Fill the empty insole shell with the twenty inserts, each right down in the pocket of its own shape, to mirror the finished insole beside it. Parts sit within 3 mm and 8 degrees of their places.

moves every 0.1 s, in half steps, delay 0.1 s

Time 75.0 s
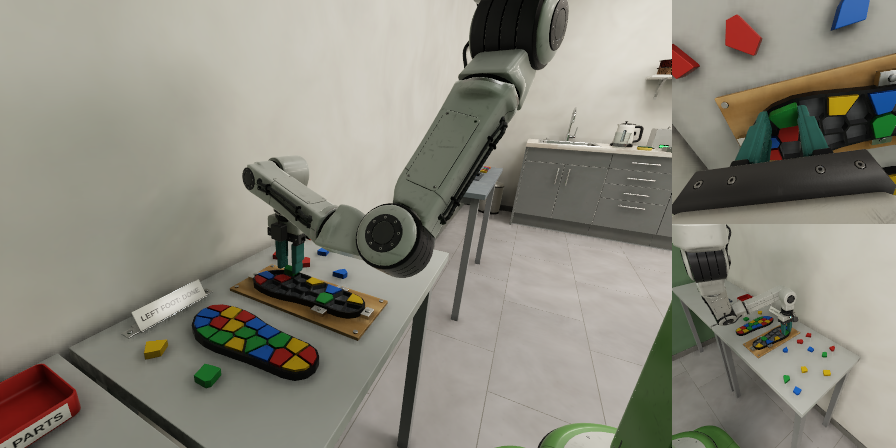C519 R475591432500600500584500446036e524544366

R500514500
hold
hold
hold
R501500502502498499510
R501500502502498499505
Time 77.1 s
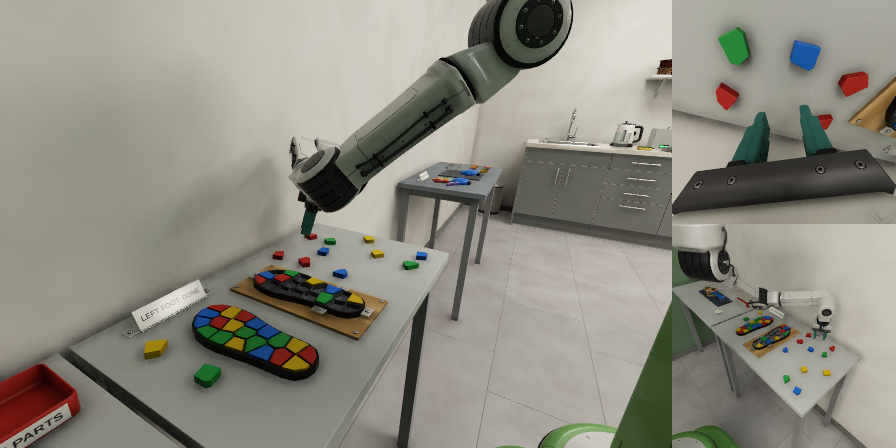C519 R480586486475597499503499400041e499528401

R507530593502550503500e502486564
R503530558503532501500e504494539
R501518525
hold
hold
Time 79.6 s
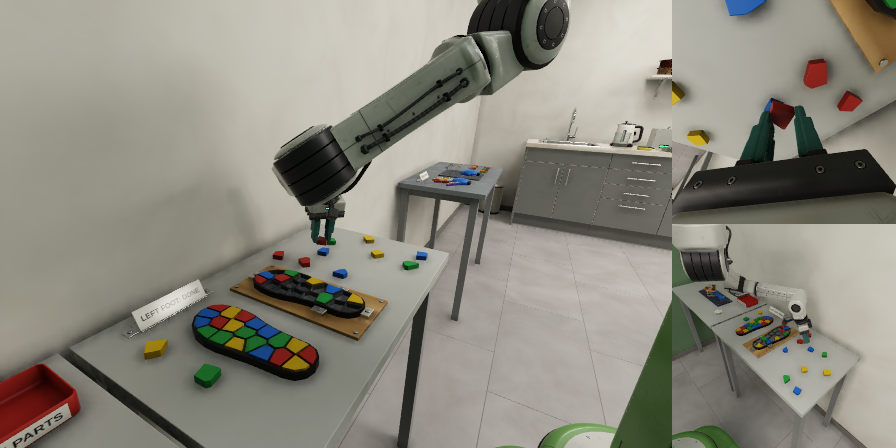C519 R493584463491596526405499470029e494516369

R537500375499590498500
R537502375499590498500
R534502374500590500500
R534504374500590500500
R535508376499590498500
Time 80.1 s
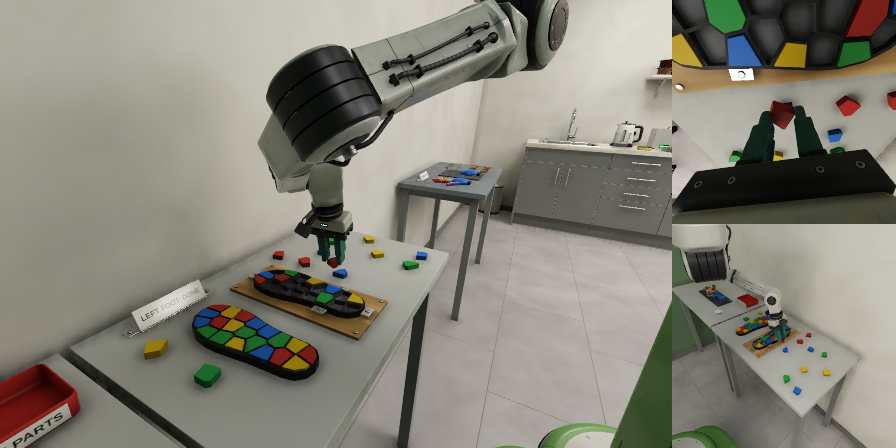C519 R502584430513596524412499548029e498497342

R535510376499590498500
R533510380500588500500
R528512401500572500500e534480459
R521516428500552500500e531500470
R510512462500530500500e519506485
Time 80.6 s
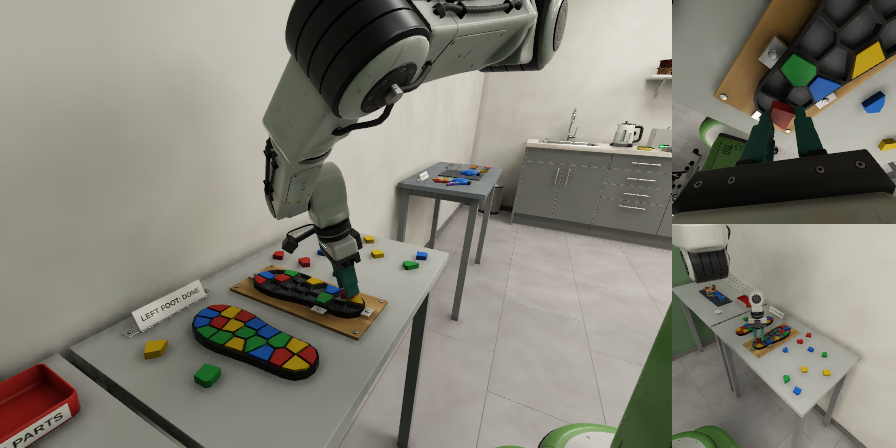C519 R511587401526596510466500594029e505484329

R504504486
hold
hold
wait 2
R499500503
hold
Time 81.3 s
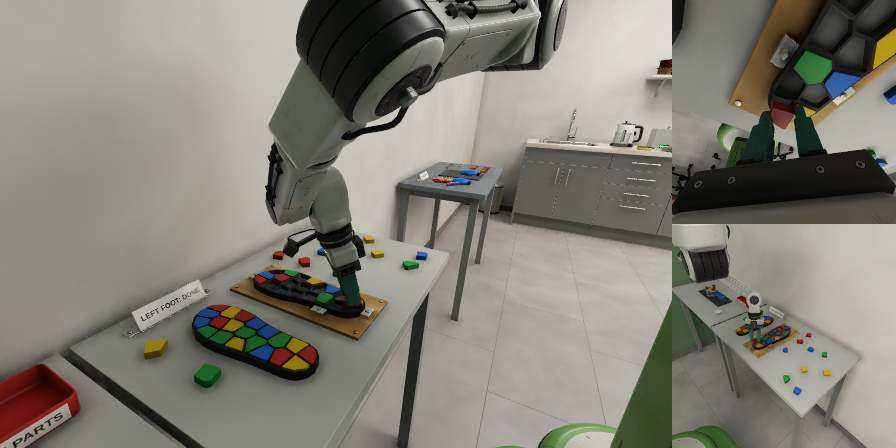C519 R511588398526596507474500597029e508485327

hold
hold
R501504502e503510501
R501508502e510520497
R501512502e515526494
R500514500e514526496
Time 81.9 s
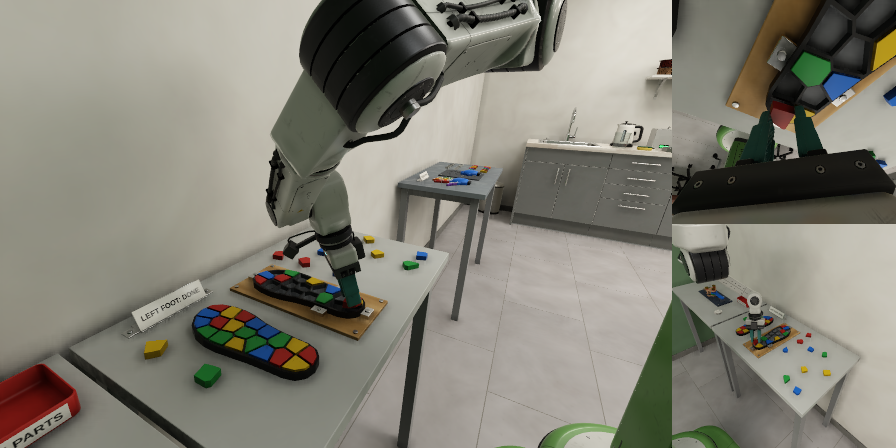C519 R511590399527596507474500597029e508487327

R500514500e511522498
R499512498
R499514498
R499514498498498501500
hold
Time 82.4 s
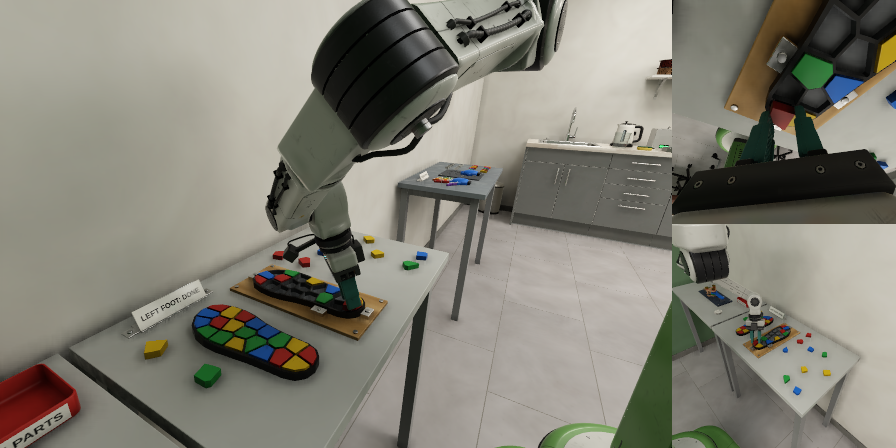C519 R512591399527596508474500597029e511490326

hold
R500504500
R500498500
R499494498
R499494498500498500500
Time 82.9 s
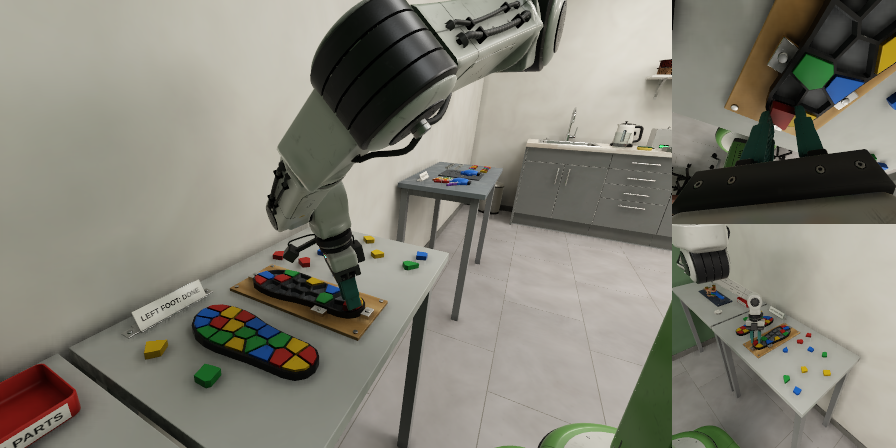C519 R511591399527596507473500596029e511490326

R499500498
R500508500
R502510499
R500510500
R501508502
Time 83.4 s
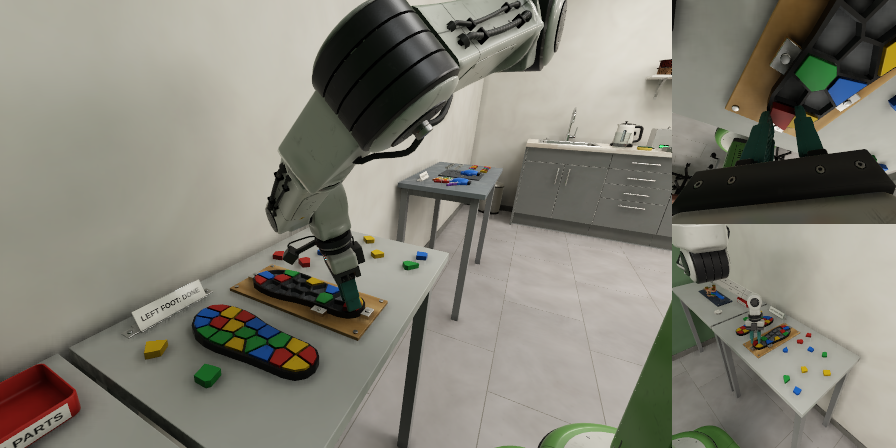C519 R511592398527596507473500596029e511491326

hold
hold
R500502500500500500510
R500502500500500500506
hold
hold
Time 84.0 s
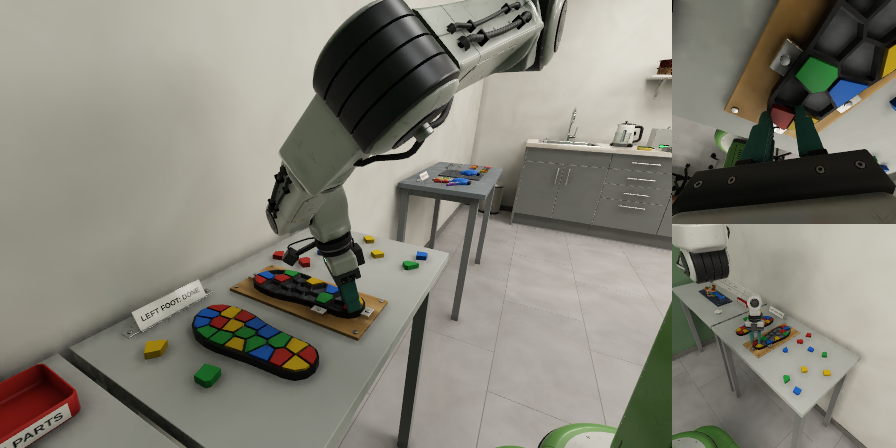C519 R511593398527596507473500596034e511491326

hold
R501500502
hold
hold
R500492500
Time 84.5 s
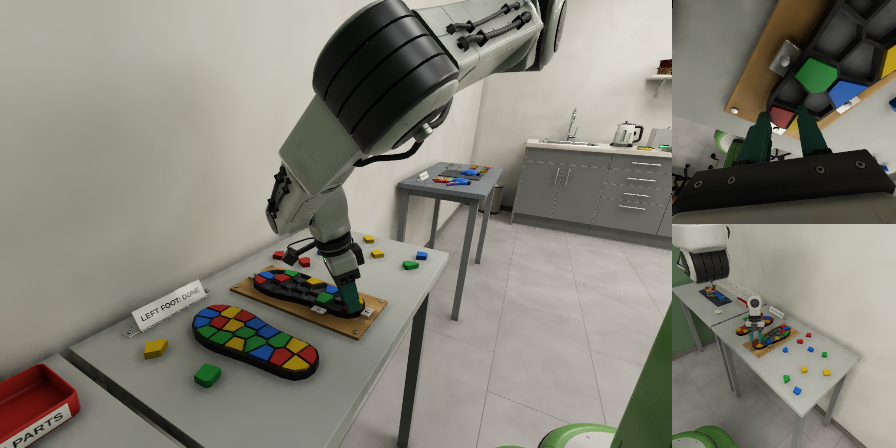C519 R511593398527596508473500596035e511491326

R500474500
R510466513500494500507
R528474537498486501500
R549484564499476503500
R563488586498468504500
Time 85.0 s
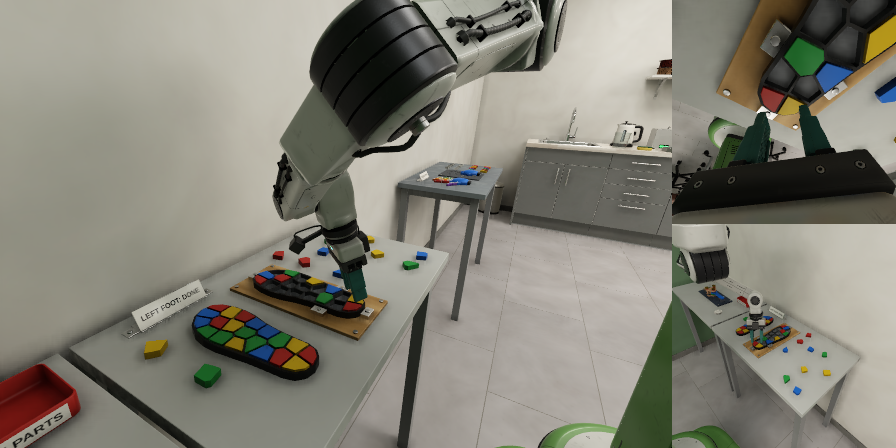C519 R515587403526596509466500594042e510490326

R571488600497464506500
R573490603497464506500
R575492602495462507500
R575496602493460508500e498614593
R573498603493462508500e510622610
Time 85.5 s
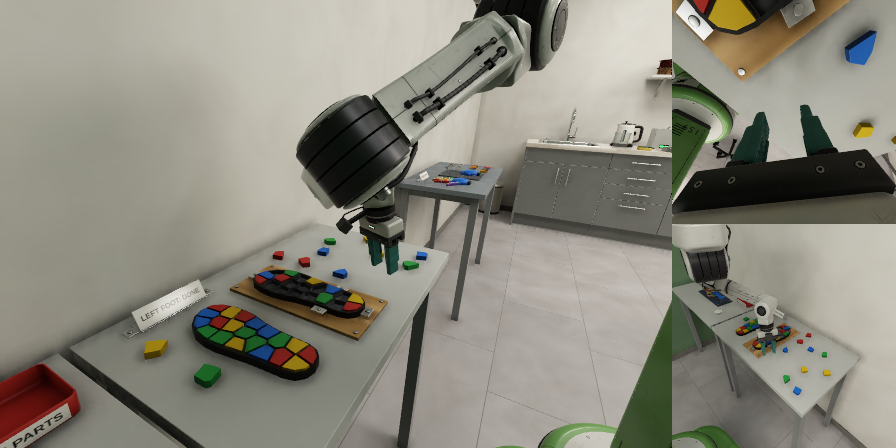C519 R534585429516598512438500579042e506508340

R572500602492462507500e522618623
R575502602491462508500e535614637
R575506602489462509500e555608644
R573508603489462509500e575598643
R573510603488462507500e596586639
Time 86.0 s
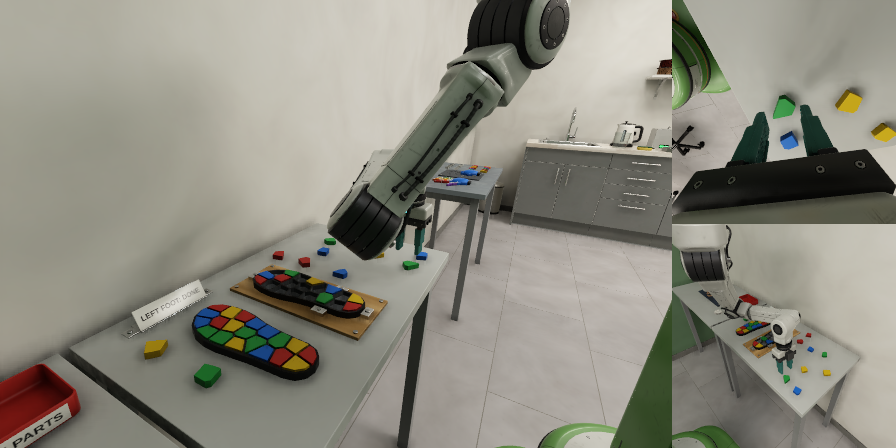C519 R553586456506600508415500553042e513538373

R568518590488466507500e588562620
R553534569490474506500e561534590
R532536544495484503500e533514550
R512520521498492501500e514504520
hold
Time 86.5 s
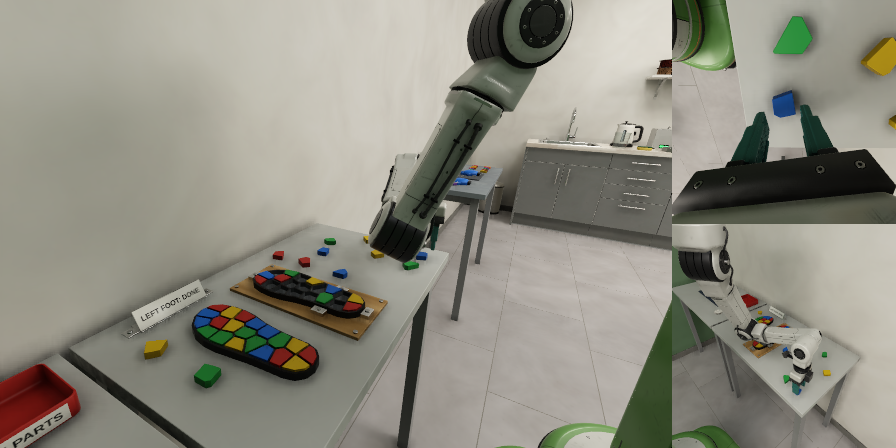C519 R567592474501600500405501532042e532552400

hold
hold
R500500500
hold
hold
R499500498
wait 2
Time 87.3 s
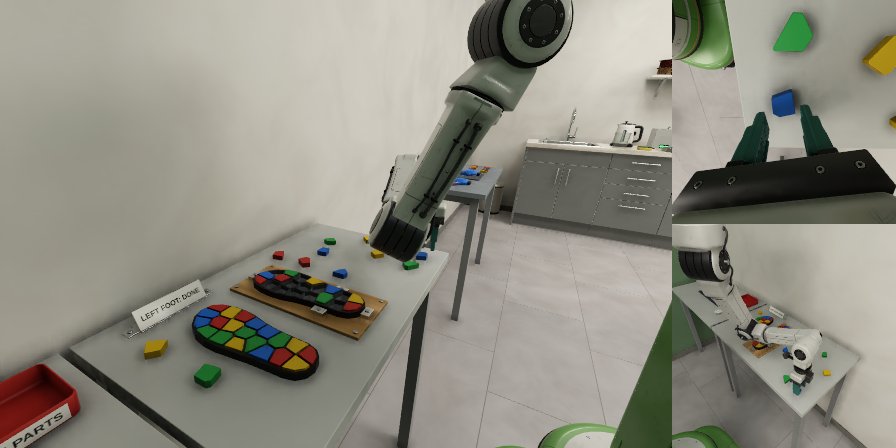C519 R566592474500600500405500531042e532552400

hold
R501518497
R501534497500500500460
R499526498500500500460
R500508500500500500460
hold
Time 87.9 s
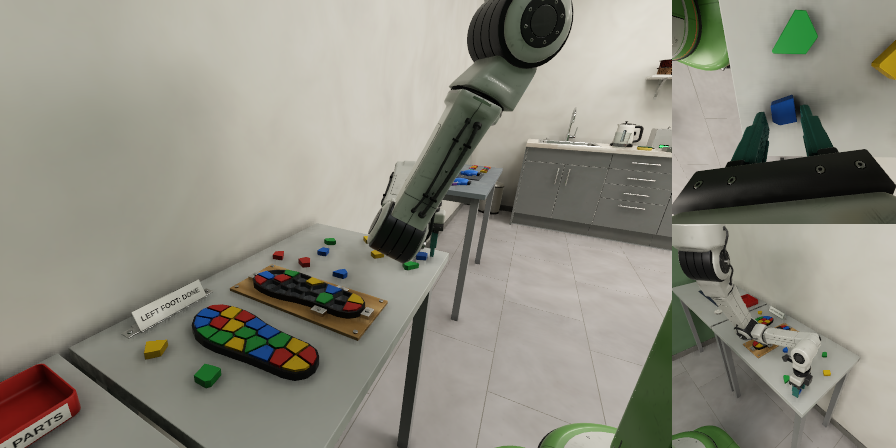C519 R566597474500600500405500531042e532552399

R500500500500500500463
hold
R500496500
R500476500
R496456498500498500500e484492512
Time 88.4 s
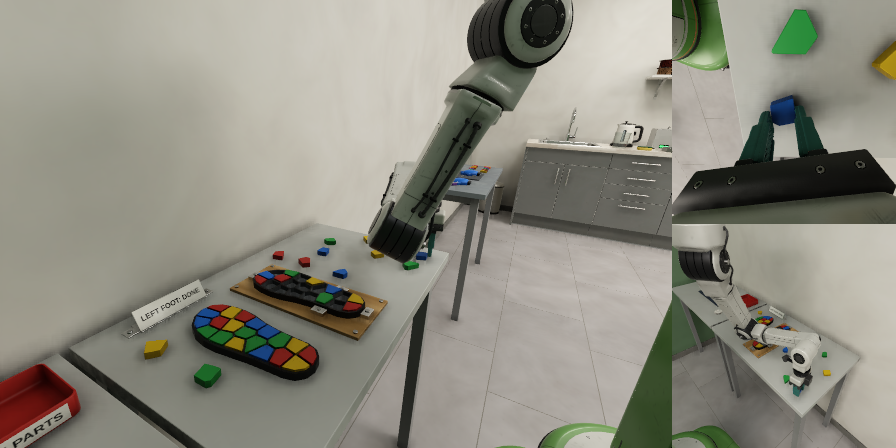C519 R566597474500600500405500531030e531552399

R475452480500488500500e446476499
R448458458500474500500e413456476
R421472435500458500500e391434443
R403482420500448500500e393420414
R394490411499444498500e427430385
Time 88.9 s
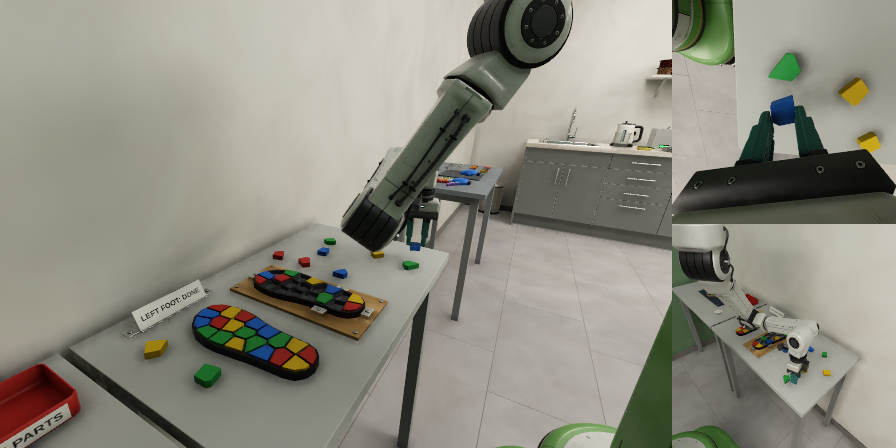C519 R557586466500600501401500514030e516544395

R393492409499442498500
R394494411499442498500
R394496411498444501500
R394500411498444501500
R394502411500444500500
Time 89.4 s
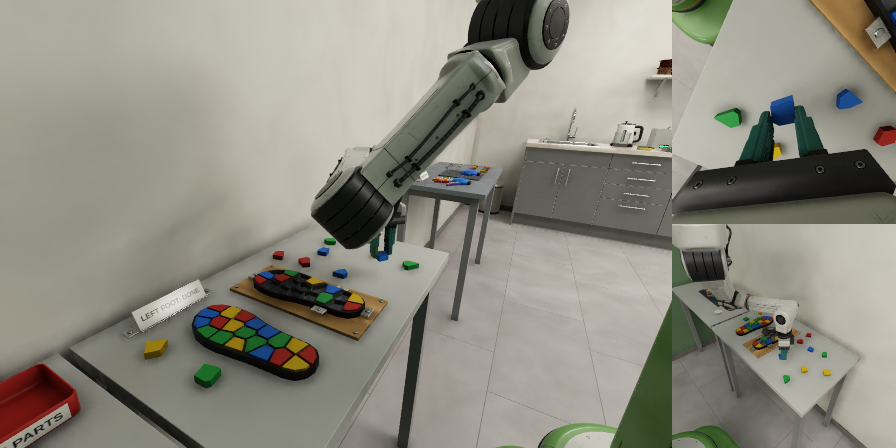C519 R529585443500600501407500464030e508530362

R392506412500444500500
R395506413498442501500
R395508413498442501500
R397510416500446500500
R415516429500456500500
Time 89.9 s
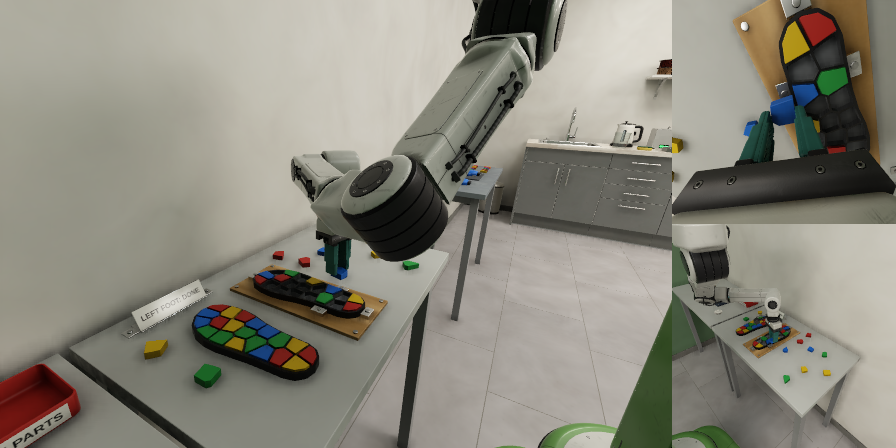C519 R501586420500600500437500422030e519523339

R439518450500468500500
R469512474499482503500
hold
R500498500
hold
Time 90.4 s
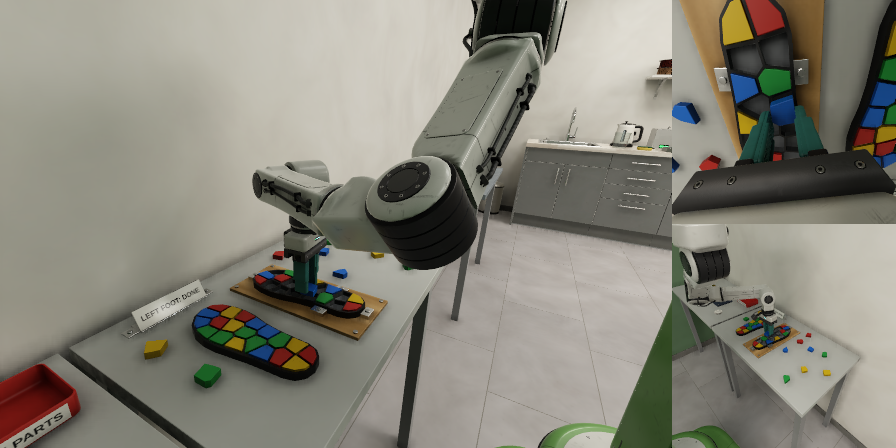C519 R487589409500600500459500409030e524522335

R500500500
hold
R502504499
R503508501499502498500
R503514501
R500516500
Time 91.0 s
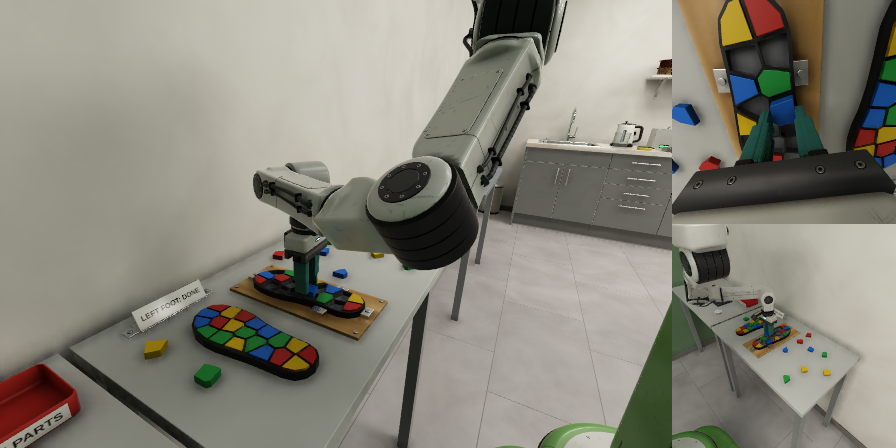C519 R487590409500600500458500409030e524522335

R499518498
R500514500
R500508500
hold
hold
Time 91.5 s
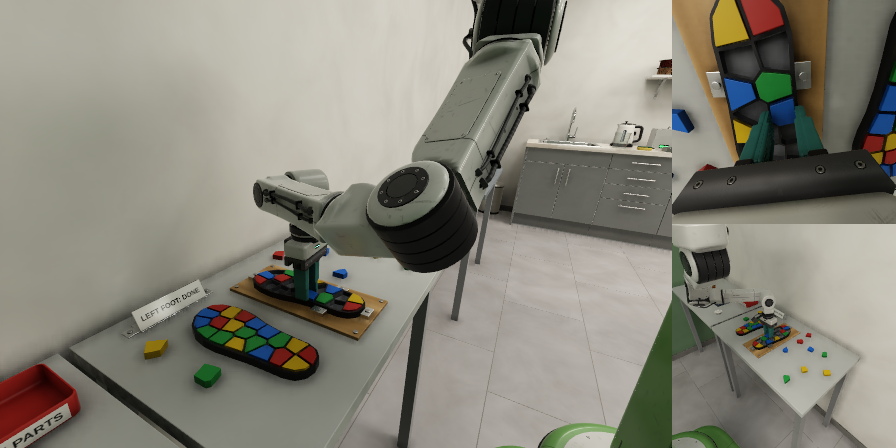C519 R487594409500600500458500409030e525524336

R500500500500500500510
R500500500500500500505
hold
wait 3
R501496502
R501482502
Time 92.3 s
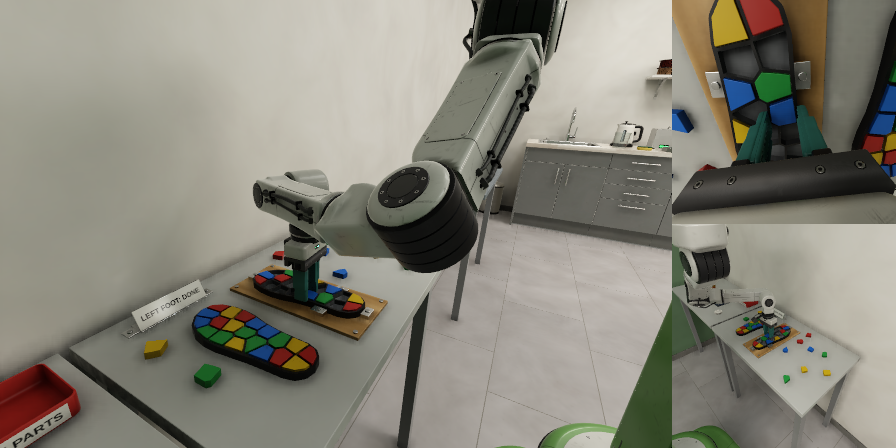C519 R487594408500600500458500409034e525524336

R496468498500502500510
R477468483500512500500
R452478468500524500500
R426486452500536500500
R412488442500546500500
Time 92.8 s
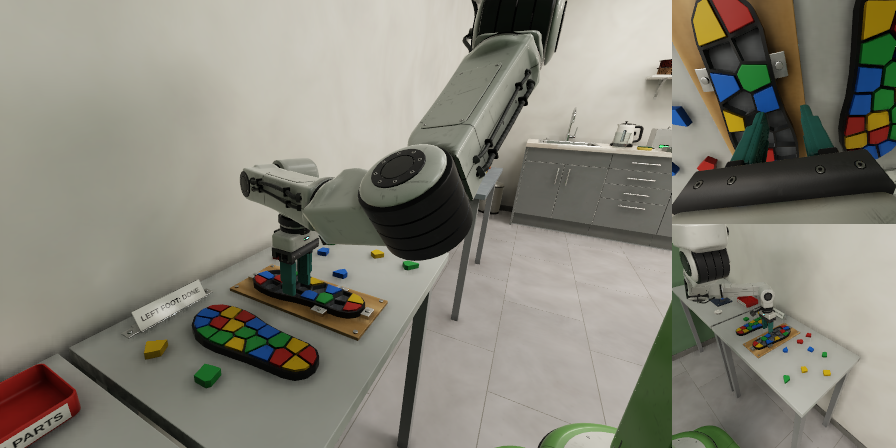C519 R481588404500600500447500415044e522519334

R402488438500550500500
R402492438500550500500
R402494438501550502500e464458502
R404498437501552502500
R401502437501552502500
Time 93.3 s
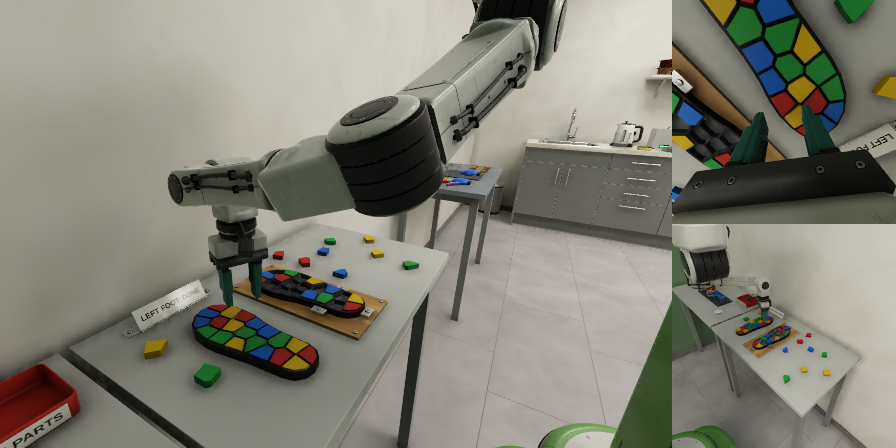C519 R455586388500600500416500446045e513507332

R402506438500550500500
R404510437500550500500
R407512438501550502500
R424524449499542503500
R445532465498530501500
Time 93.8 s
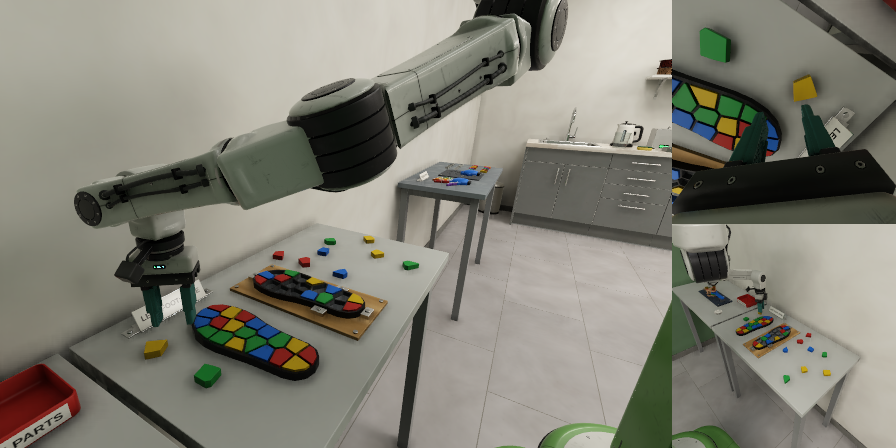C519 R430588372501600501401501488045e503503340

R471526482498516501500
hold
hold
hold
hold
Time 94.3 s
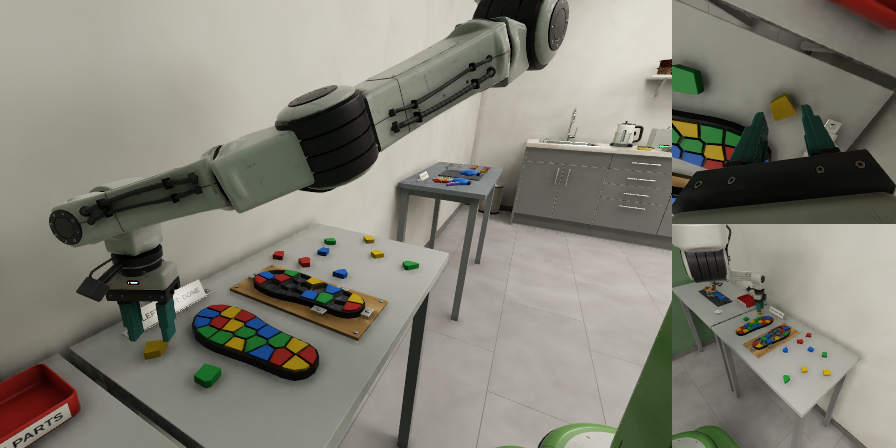C519 R425592369500600500400500498045e499505346

R500518500
R498532501500500500460
R499526503500500500460
R500508500500500500460
hold
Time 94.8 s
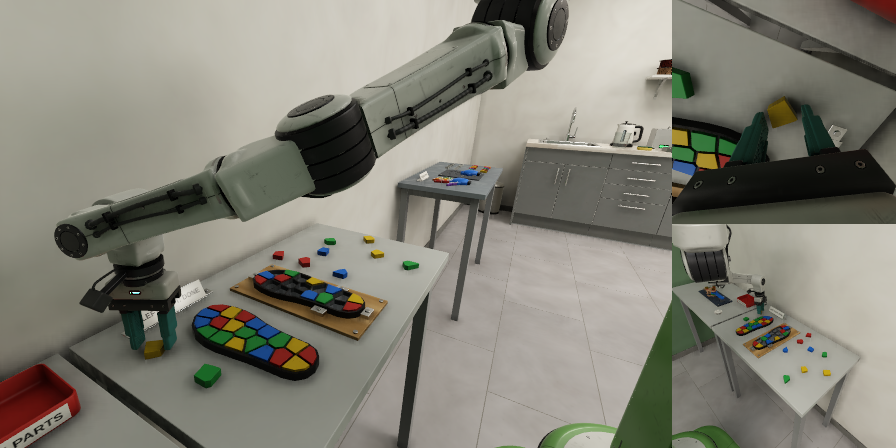C519 R425597369500600500400500498045e499507349

R500500500500500500460
R500500500500500500466
R500496500
R501476502e499482487
R504456502500496500500
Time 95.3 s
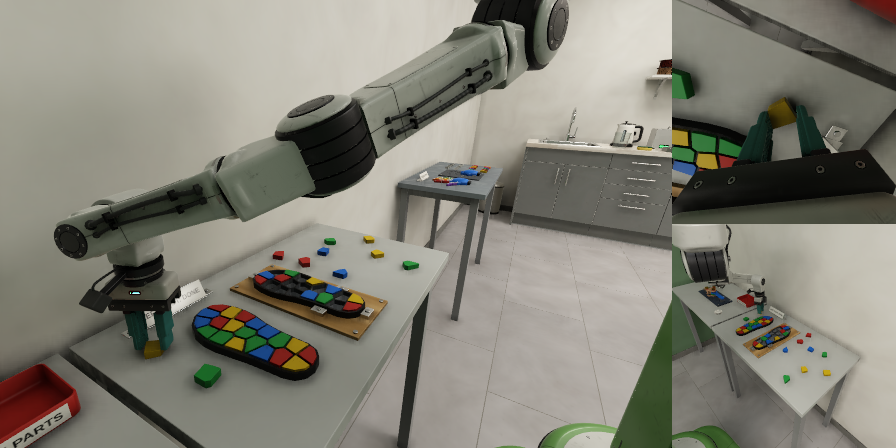C519 R425596369500600500400500498033e498507349

R526450508500478500500
R552458519500456500500
R579470529500434500500e558514444
R594482536502418499500
R602490541502408499500
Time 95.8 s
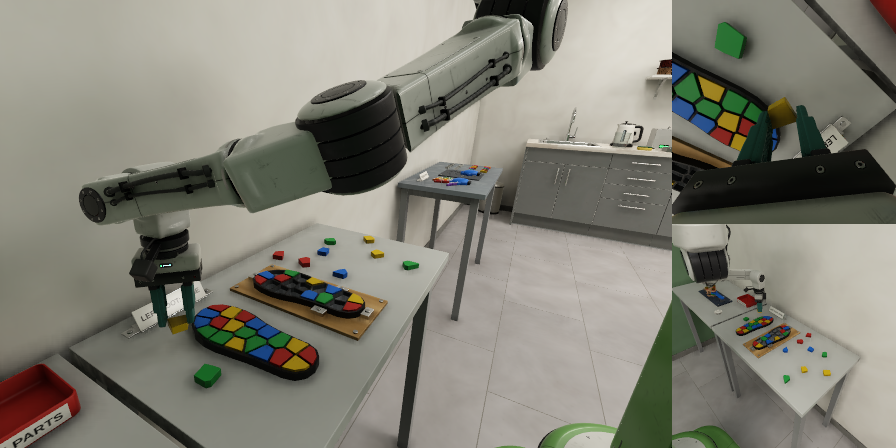C519 R437586373500600500407500462033e505504338

R606492540499406498500
R608494539499406498500
R606496540501406497500e567546480
R607500542502404499500e570552490
R607504542502406499500e572554498
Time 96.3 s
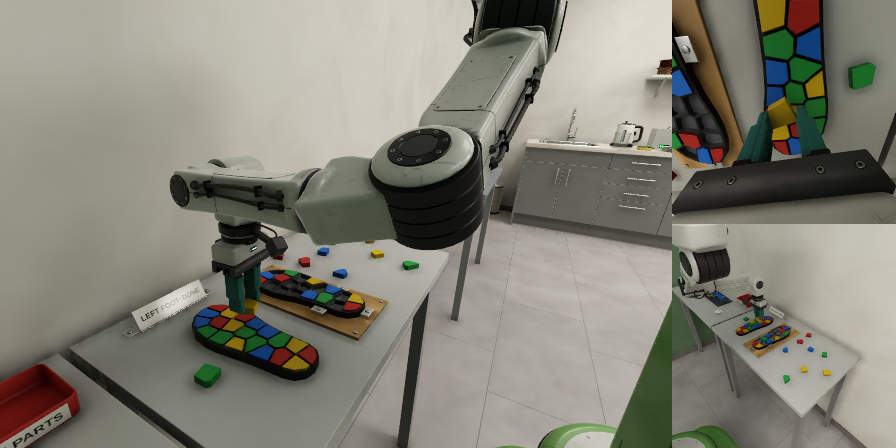C519 R464584384500600500466500406033e523514329

R605506541500408500500e568550502
R604508540499408498500e570554510
R604508540501408497500
R604510540501408497500
R589514534499420498500
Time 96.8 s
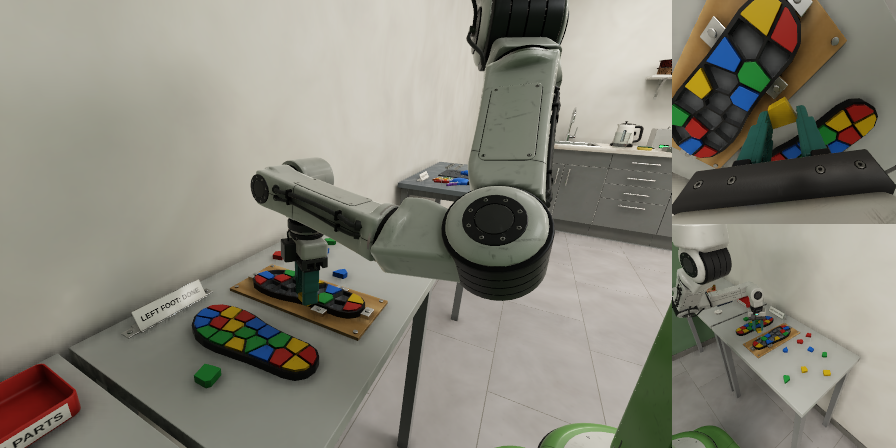C519 R491586394500600500547500412033e543529330

R566518527500440500500
R538514515500466500500
hold
hold
hold
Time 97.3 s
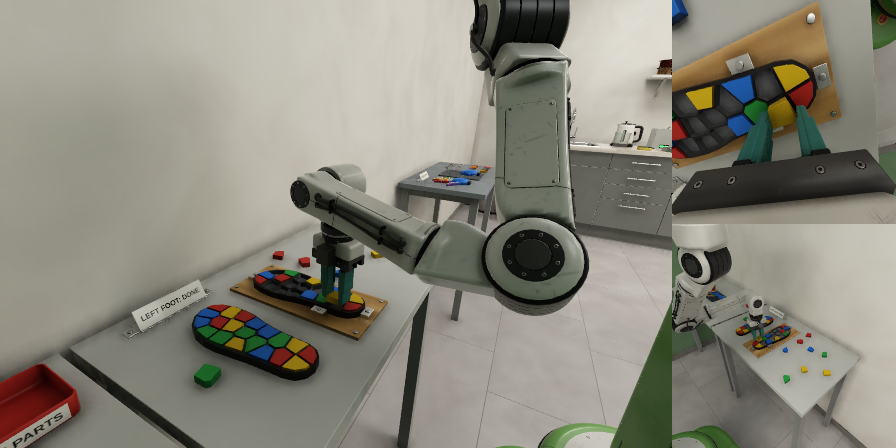C519 R503589399500600500576500435033e558538336

R500504500502498499500
R502508499
R503512501
R500514500
R500514500
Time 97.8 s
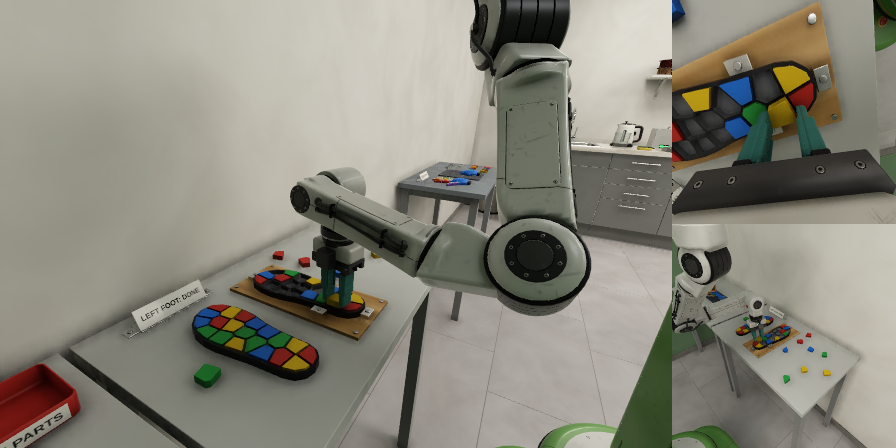C519 R504591399500600501577500436033e558538336

R500510500
R500506500
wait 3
R500500500500500500510
R500500500500500500506
hold
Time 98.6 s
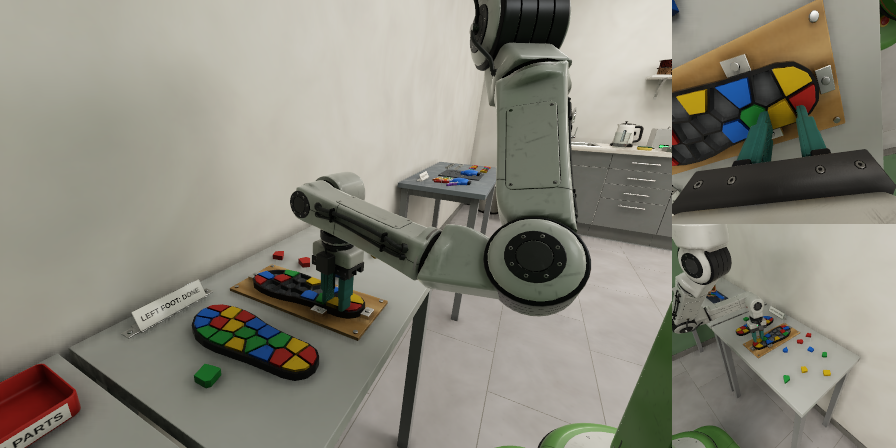C519 R503593399500600501576500436033e558538336

hold
R500494500
R500480500
R503472517500502500500
R505474548500508500500
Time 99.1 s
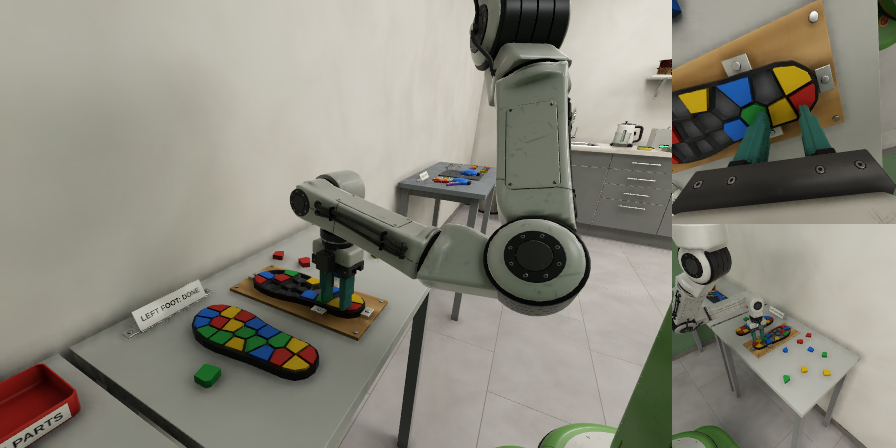C519 R503591399500600501577500436039e558538336

R506480582500512500500
R507486609500516500500
R509494624498516501500
R510504630498518501500
R511516616500516500500e454530589
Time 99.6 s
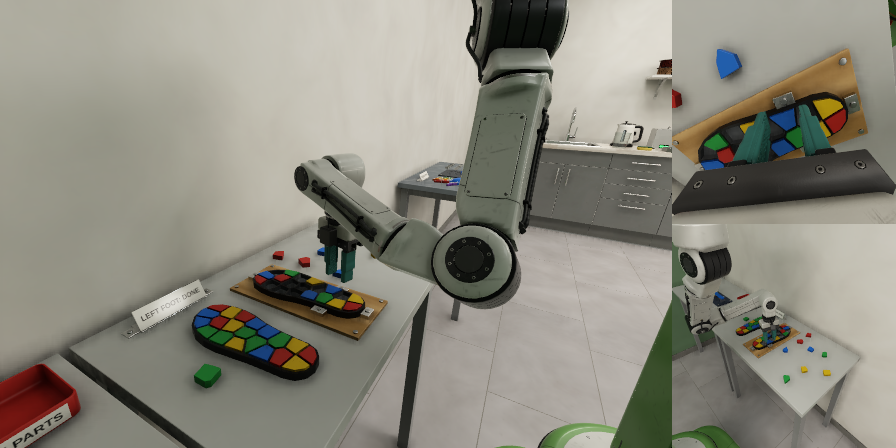C519 R505587420500600500569500428039e546545350

R508530590500512500500e458512559
R504530555501508502500e472502532
R502516524
R500504504
hold
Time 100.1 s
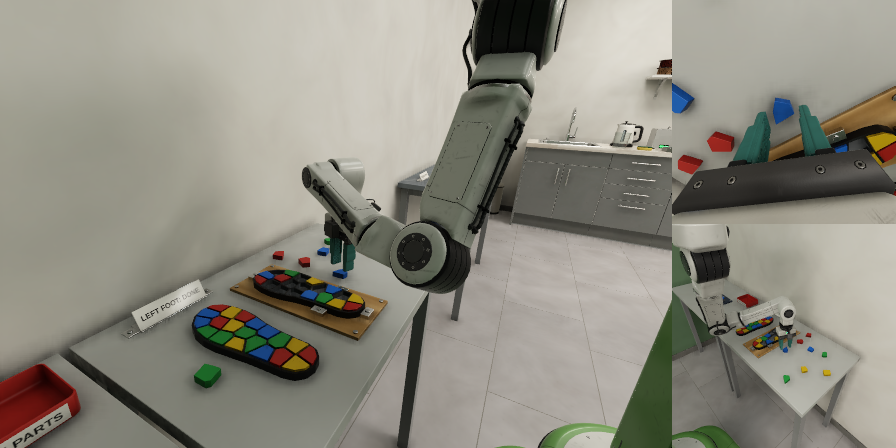C519 R507592440500600500562500421039e538549365

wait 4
R497498499
hold
hold
hold
R500516500
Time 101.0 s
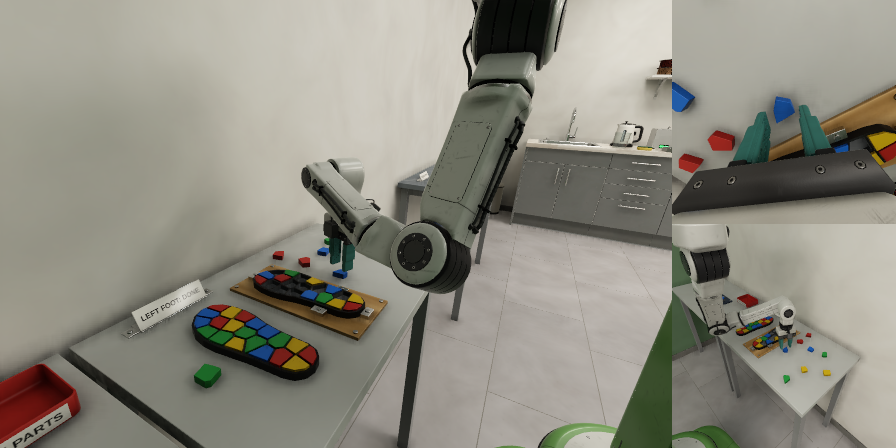C519 R506592440500600500562500421039e538549365

R500532500500502500461
R500526500
hold
hold
hold
